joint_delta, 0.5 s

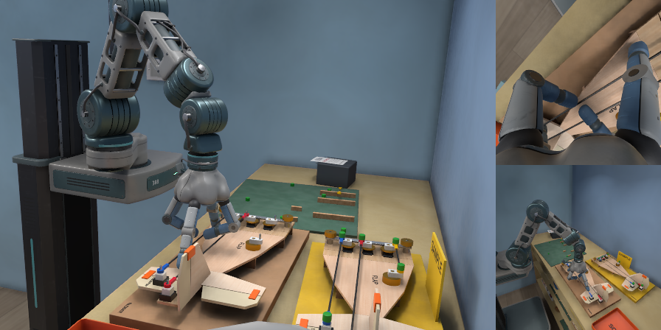R joints 65 -43 22 119 1 40 -32, 443 -286 859, 0 -1 -100, 99 15 0, 9, tips 0 -14 128, 111 0 149, 0 14 128, -110 0 149. Torso joints 576. Base. Camera 848 -1126 1254, -34 91 -24, 93 35 4

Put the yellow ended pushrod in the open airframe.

R486496451500504549515504t500498500i512500490m500502500r487500490 B500500500
